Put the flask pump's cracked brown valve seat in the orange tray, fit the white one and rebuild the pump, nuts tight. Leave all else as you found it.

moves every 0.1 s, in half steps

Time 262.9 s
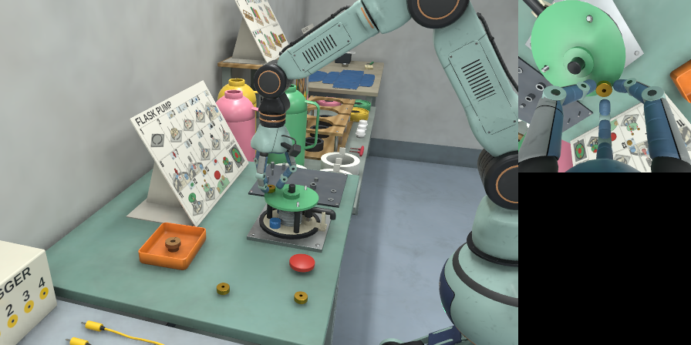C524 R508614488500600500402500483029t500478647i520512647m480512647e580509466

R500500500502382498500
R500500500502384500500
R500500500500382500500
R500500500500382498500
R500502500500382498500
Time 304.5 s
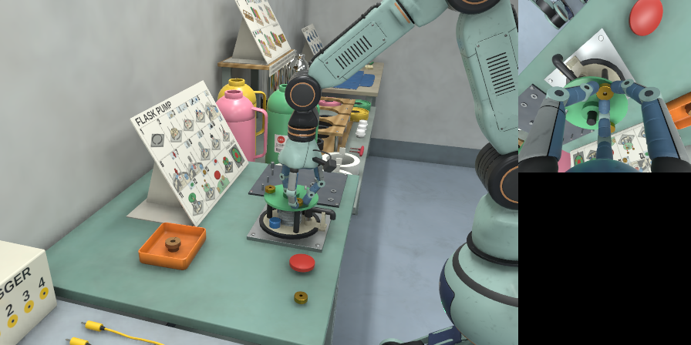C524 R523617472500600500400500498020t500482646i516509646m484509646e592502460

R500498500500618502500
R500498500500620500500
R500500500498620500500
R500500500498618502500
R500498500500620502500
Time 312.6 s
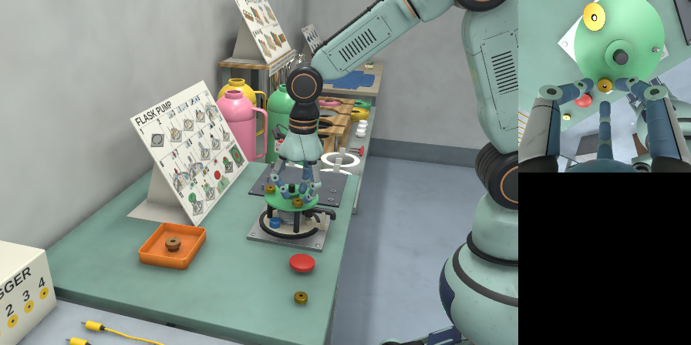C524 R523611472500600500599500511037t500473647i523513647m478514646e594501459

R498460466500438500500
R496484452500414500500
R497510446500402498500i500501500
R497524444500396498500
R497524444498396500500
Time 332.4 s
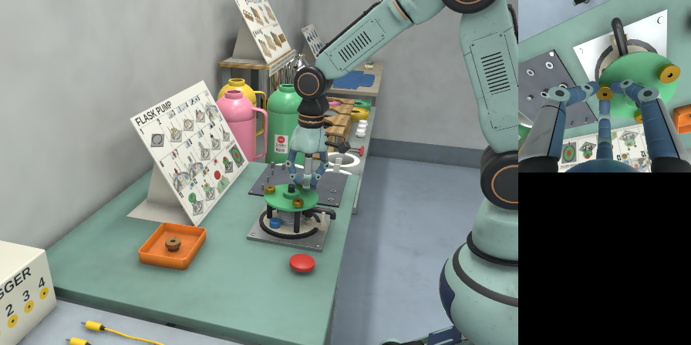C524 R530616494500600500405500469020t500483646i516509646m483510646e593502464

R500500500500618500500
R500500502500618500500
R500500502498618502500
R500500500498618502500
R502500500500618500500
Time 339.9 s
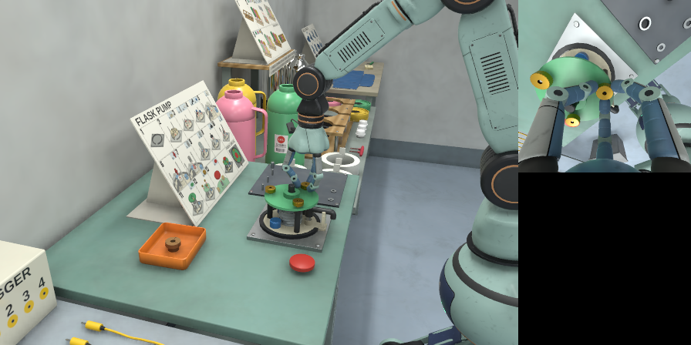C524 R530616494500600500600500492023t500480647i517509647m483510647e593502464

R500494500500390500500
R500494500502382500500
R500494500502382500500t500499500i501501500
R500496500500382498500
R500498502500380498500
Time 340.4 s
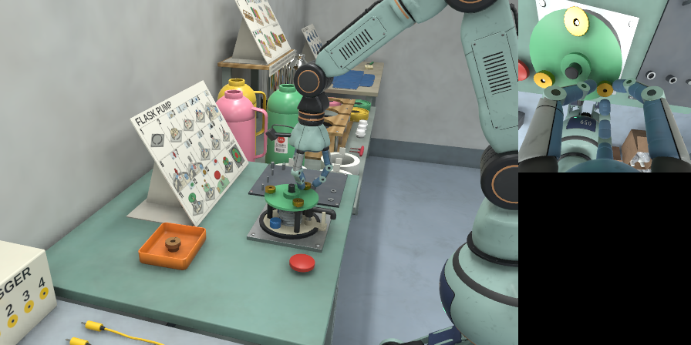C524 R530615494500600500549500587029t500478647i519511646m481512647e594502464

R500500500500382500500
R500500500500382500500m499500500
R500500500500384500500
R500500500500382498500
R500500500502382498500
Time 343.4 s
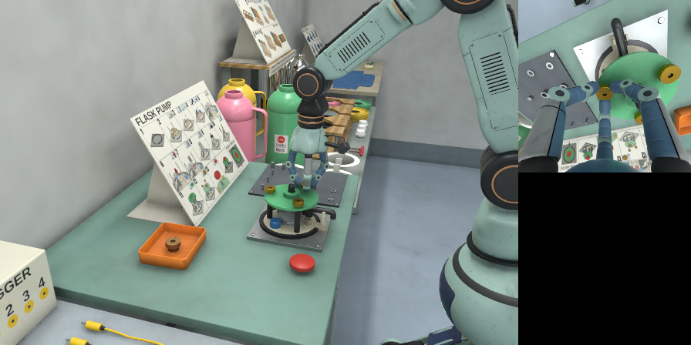C524 R530617494500600500409500459020t500483646i516508646m484510647e593502464

R500500500500618502500i486496493m512488492
R500500500498618500500
R500500502498618500500
R502500502500620500500t500509496i488497495m510489494
R502498500500618500500t500510495i487496493m511489493
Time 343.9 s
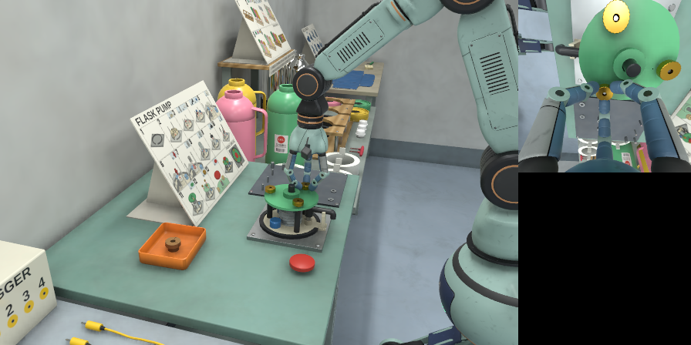C524 R530617494500600500430500572020t500483646i515509646m484509647e593502464

R502500500500620502500t500511495i486496493m512488493
R502500500500618502500
R502498500500620500500
R502500500500618500500
R502500500500618500500
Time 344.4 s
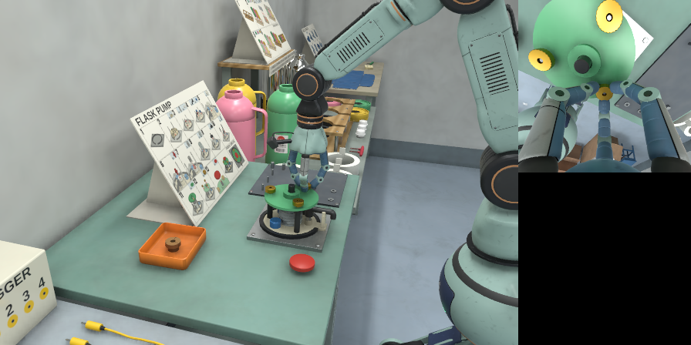C524 R530617494500600500534500594020t500482646i515509646m483509647e593502464

R502498500500618502500
R502498500500618502500t500509496i489497495m510489494
R502500500500620502500i490498496m509490495
R500500500498618500500t500508496i490499496m508490495
R500498500498610500500t500509496i488500495m508488494
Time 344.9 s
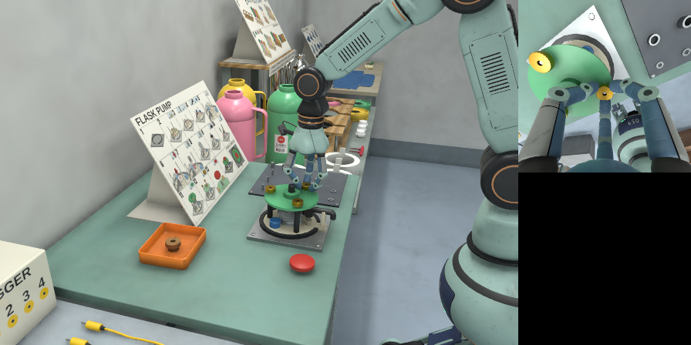C524 R530617494500600500599500511020t500482646i517506646m484511647e593502464

R500500500500570500500t500510495i485501494m509485493
Rt500509497i486502495m510488494
R500500500500504500500t500510496i486499494m510488493
Rt500511495i484498493m511487492
Rt500508496i489497495m509491494
Rt500503499i496500499m503496499
Rt500499500i501501500m499500500
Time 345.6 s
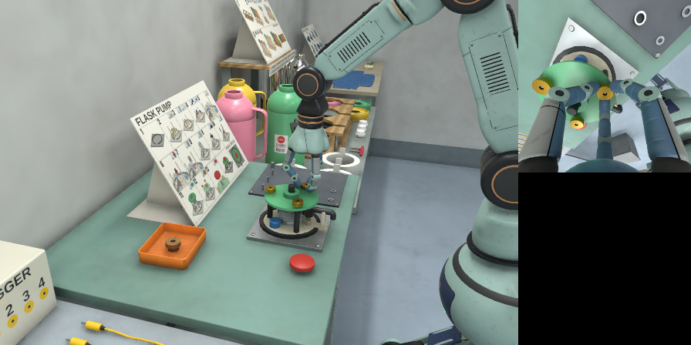C524 R530617494500600500598500481021t500482646i517508646m484510647e593502464

Rt500497500i502502500m497501500
Rt500495500i504503500m495502500
Rt500492500i506505500m493503500
Rt500494500i504503500m495503500
Rm498501499
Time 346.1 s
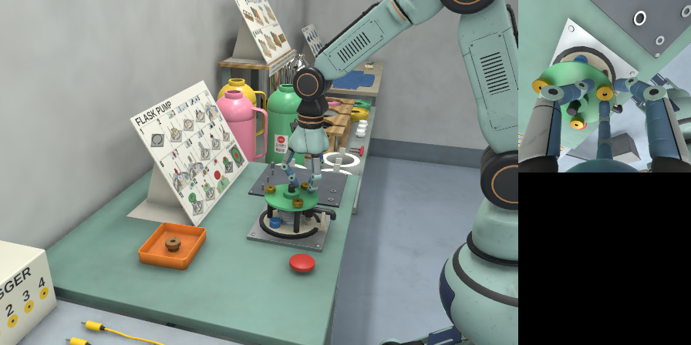C524 R530617494500600500598500480036t500474647i522512646m477513647e593502464

R500496500i501501500
R500480500
R500460500
R500444496500494500500
R499436490500480500500t500494500i505503500m494504500
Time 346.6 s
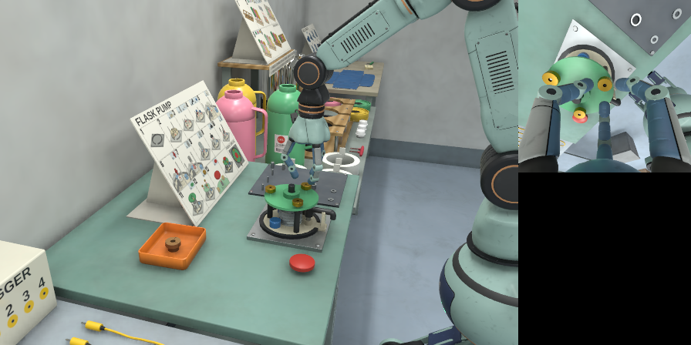C524 R530609494500600500598500482037t500473647i523513646m477513646e597500462

R497452476500450500500t500485500i513508500m487508500
R496474462500420500500
R494494456500406498500
R494508454500402498500
R494514454500404500500
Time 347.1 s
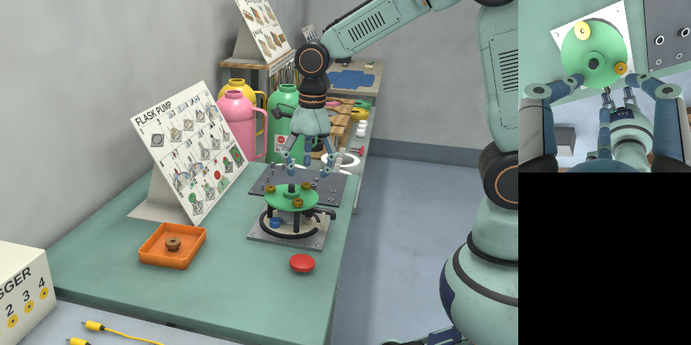C524 R529603484500600500586500551066t500458647i536521646m464521646e601499459

R494514452500402500500
R494514452500402500500
R494514454500402500500
R494516454498402500500
R494516454498402500500
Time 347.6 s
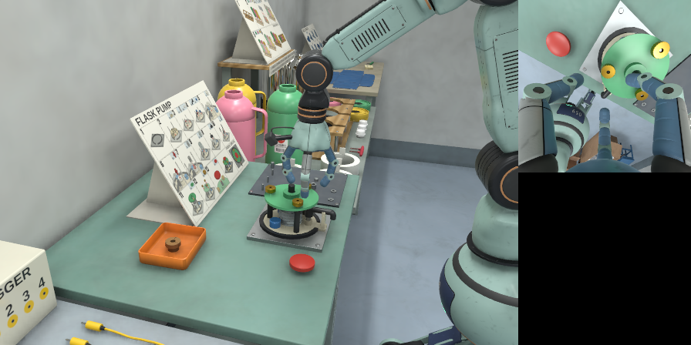C524 R528607471500600500510500600067t500458647i536521646m464521646e601499458

R494514452500402500500
R494514452500402500500
R494516454500402500500
R494516454500404500500
R494514452500402498500
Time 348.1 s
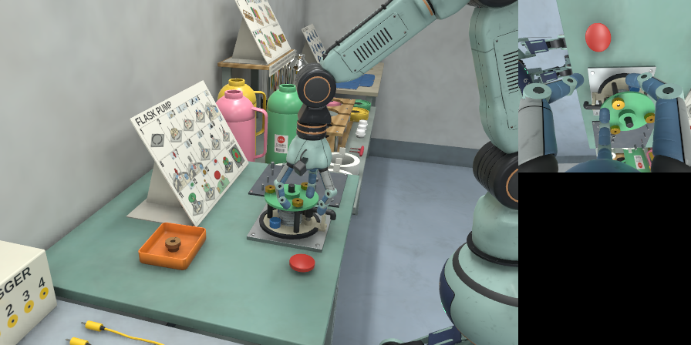C524 R526611458500600501426499567067t500458647i536521646m464521646e598499457

R494514454500402498500
R494514454498402500500
R494516454498404500500
R496526460500416500500
R496540468500432500500
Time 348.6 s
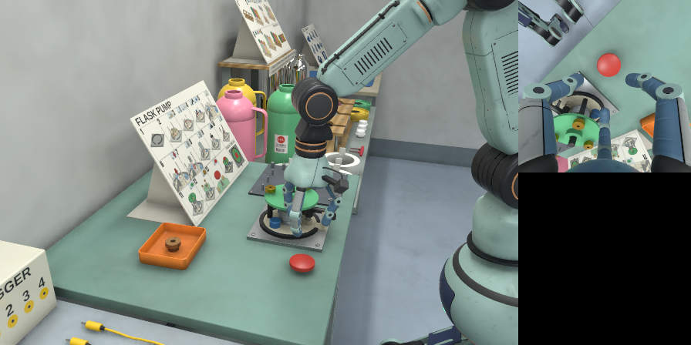C524 R525615446500600500400500492067t500458647i536521646m464521646e594501454

R499552480500460500500
R500558494500486500500
R500554500
R500546500
R500526500
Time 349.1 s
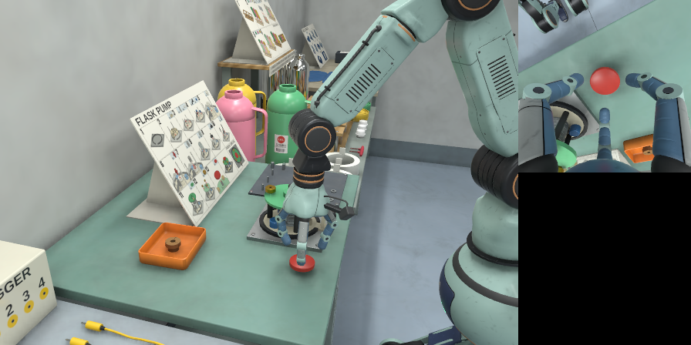C524 R525630443500600501406501467067t500458647i536521646m464521646e584505453

R500508500
hold
hold
R500512500
R500524500498500500500
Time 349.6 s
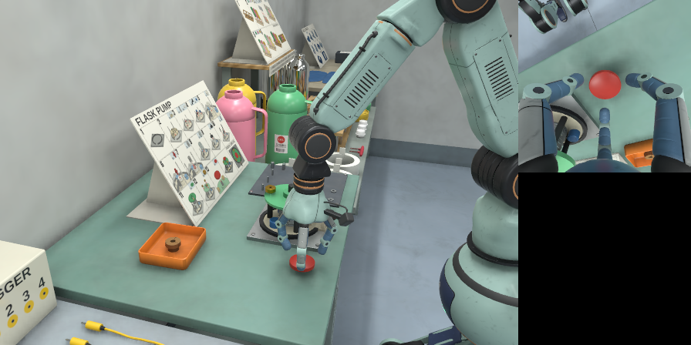C524 R525633443500600500406500467067t500458647i536521646m464521646e583506453

R500528502
R500526502
R500516500
hold
R500500500
Rt500506500i495497500m505497500
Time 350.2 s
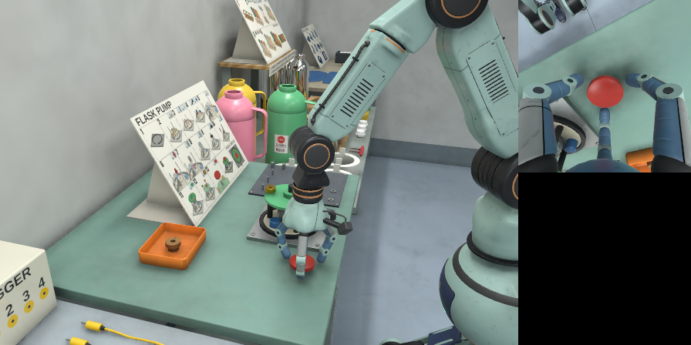C524 R525637443500600500406500467067t500458647i536521646m464521646e579508453

Rt500512500i490494500m510494500
Rt500512500i490494500m510494500
Rt500502500i498499500m502499500
Rt500505498i493496498m507496498
Rt500510496i487492495m513492495
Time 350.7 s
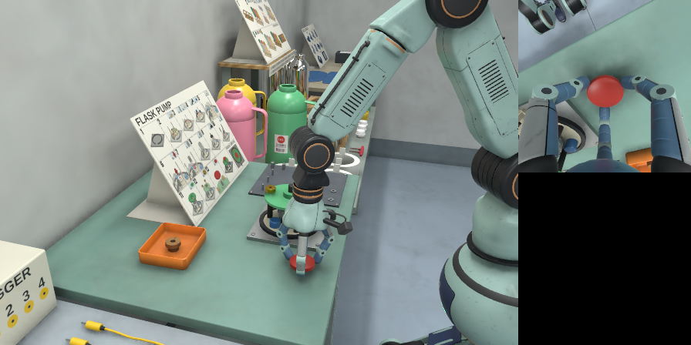C524 R525637443500600500406500467051t500467647i529517647m471517647e579508453

Rt500513496i483490494m517490494
Rt500512496m516491494
Ri485492494
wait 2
R500480500
R500460500
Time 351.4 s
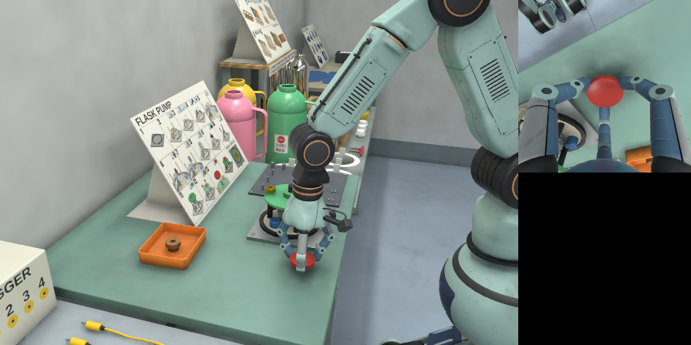C524 R525634443500600500406500467047t500469646i528516646m472516646e580507453

R500444504
R500436510
R499434530
R496436550
R493444568
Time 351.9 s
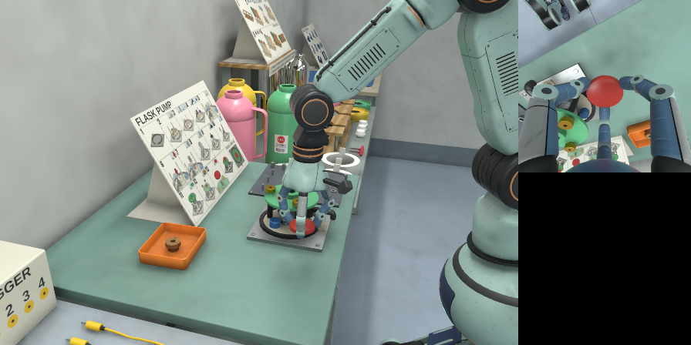C524 R524617451500600499406500467047t500469646i528516646m472516646e592502455

R492452582502500500500
R492454588
R492456588
R492456588
R492458588
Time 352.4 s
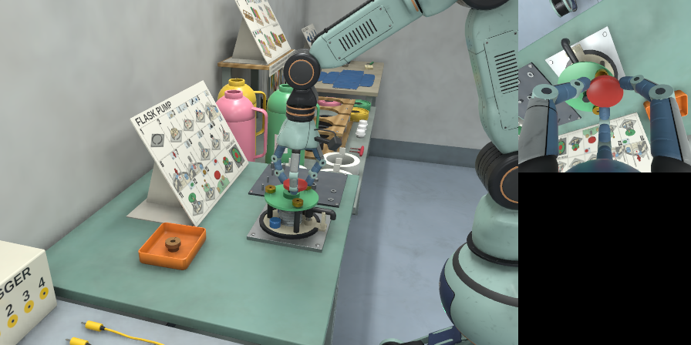C524 R521605475499600499406499467047t500469646i528516646m472516646e596500459

R494476574
R495498556
R496518532
R500532510
R500524500
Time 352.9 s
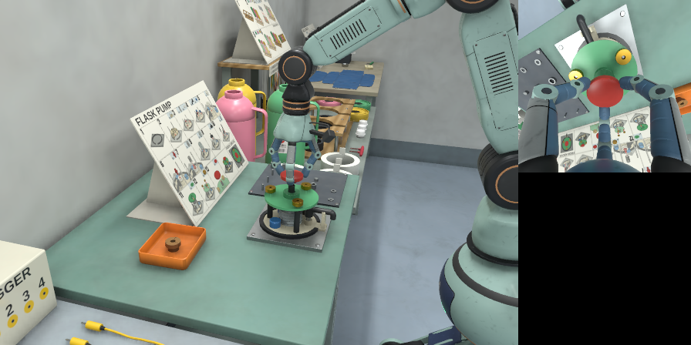C524 R521607485500600500406500467047t500469646i528516646m472516646e593502462

hold
hold
hold
R502504500
R504508500
R502514500
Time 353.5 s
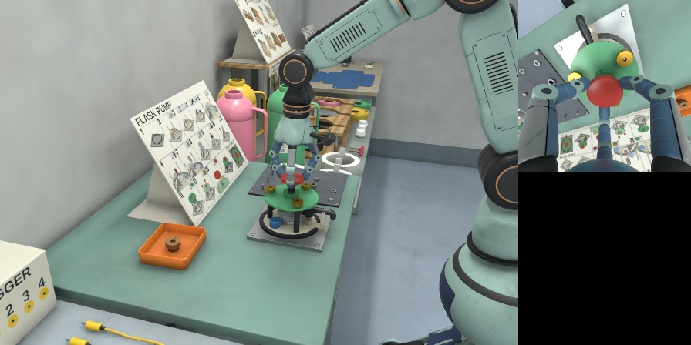C524 R521608485500600500406500467047t500469646i528516646m472516646e593502462

R500516500
R500510500
hold
hold
R500504500
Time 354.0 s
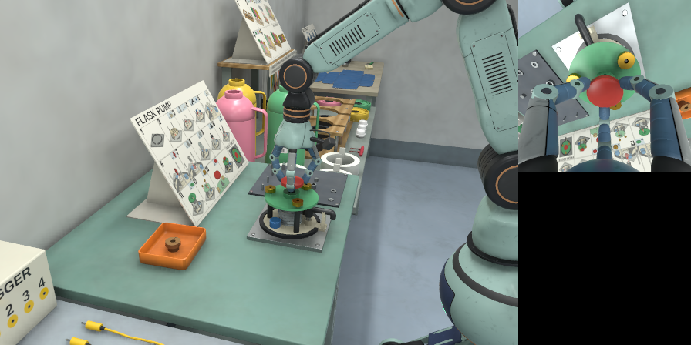C524 R521610485500600500406500467047t500469646i528516646m472516646e592502462

R500508500
R500510500
R500512500
R500512500
R500514500
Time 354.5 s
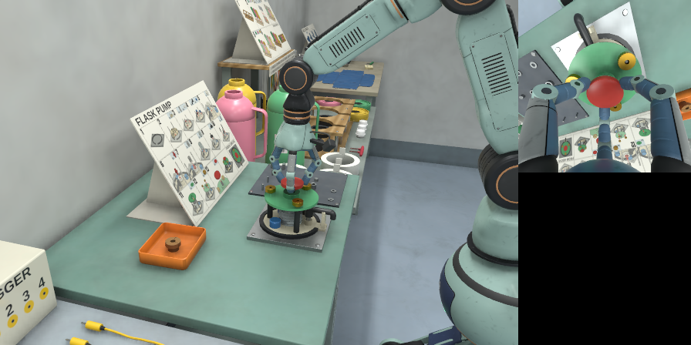C524 R521611485499600500406499467047t500469646i528516645m472516646e591502462

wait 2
R500508500
R500502500
R500500500
R500496500m515490494
R500494500
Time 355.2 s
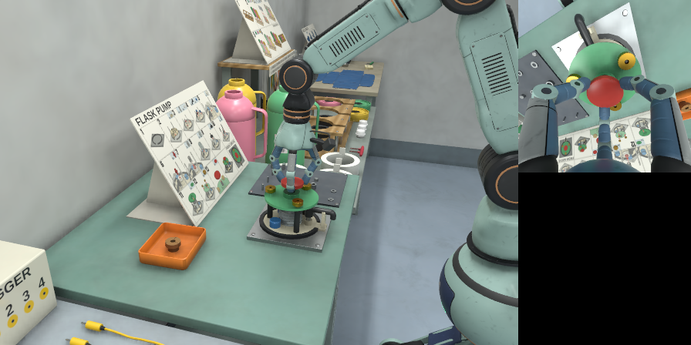C524 R521611485500600500406500467047t500469646i528516646m472516646e591502462

R500492500
hold
hold
hold
R500500500
R500502500t500509498i488494497m512493496
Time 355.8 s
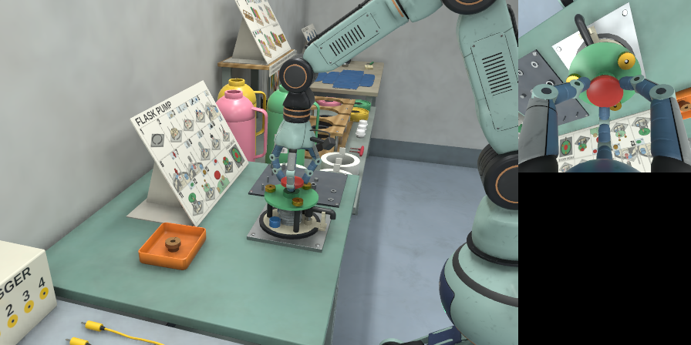C524 R521611485500600500406500467047t500469646i528516646m472515646e592502462

Rt500503499i496498499m504498499
R500500500t500499500i501500500m499500500
Rt500497500i503501500m497501500
R500500500t500495500i504502500m496502500
Rt500488500i509506500m491506500
Rt500491500i507505500
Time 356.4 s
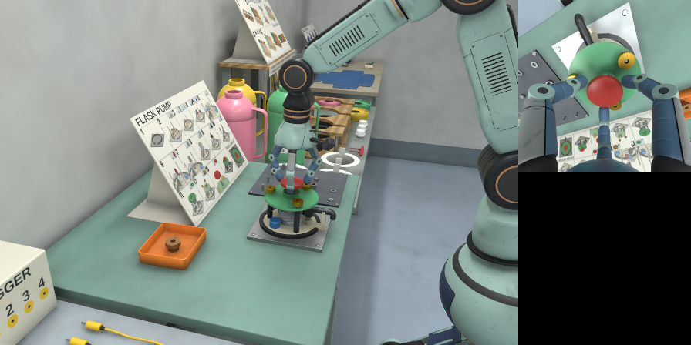C524 R521611485500600500406500467059t500462646i533518646m467518646e591502462

Rm495504500
hold
hold
R500498500
R500484500
R500468500
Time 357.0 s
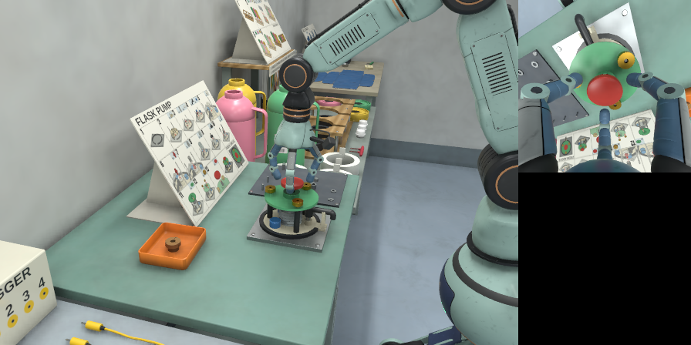C524 R521610485500600500406500467071t500457646i537522646m462522646e592502462

R504456498
R508448498
R518446495
R533450490
R545454484
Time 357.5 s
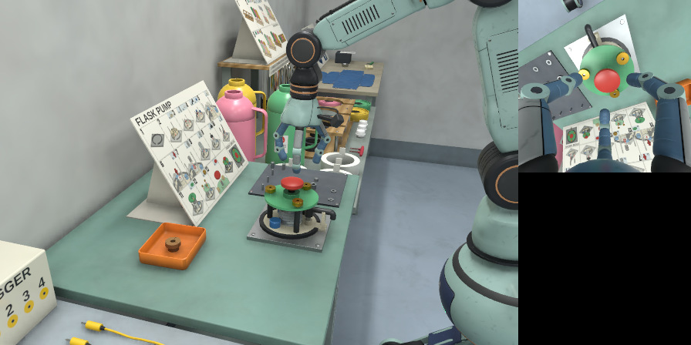C524 R525596484499600500406499467071t500457646i537522646m462522646e601499459

R551458483500500498500
R545468486
R533478490
R516488495
R504496498
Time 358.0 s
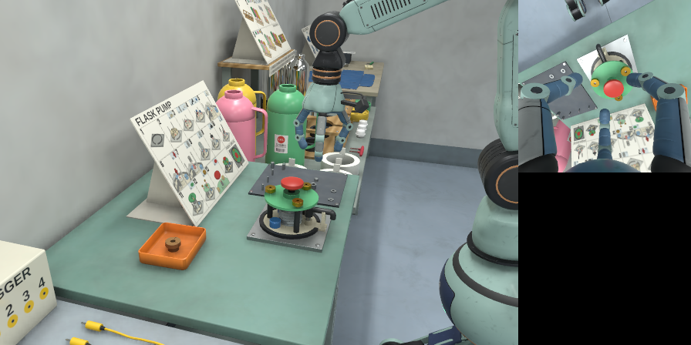C524 R535588480500600500406500467071t500457646i537522646m462522646e613496455

hold
hold
R500500500
hold
hold
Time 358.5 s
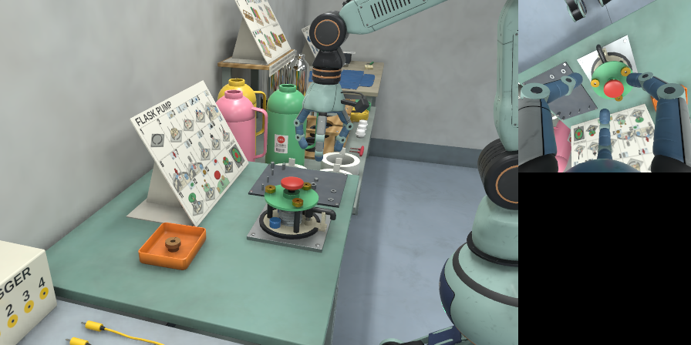C524 R535588480500600500406500467071t500457646i537522646m462522646e613496455

hold
hold
hold
hold
hold
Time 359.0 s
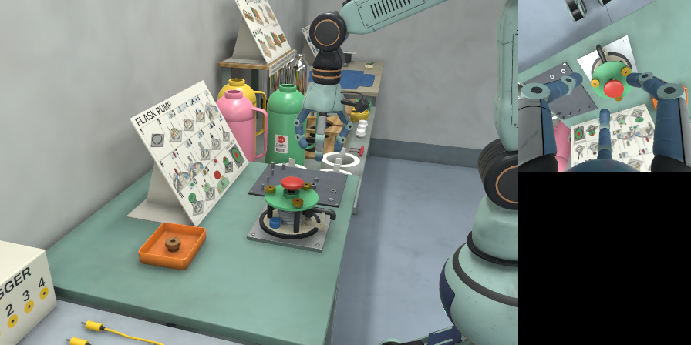C524 R535588480500600500406500467071t500457646i537522646m462522646e613496455

done
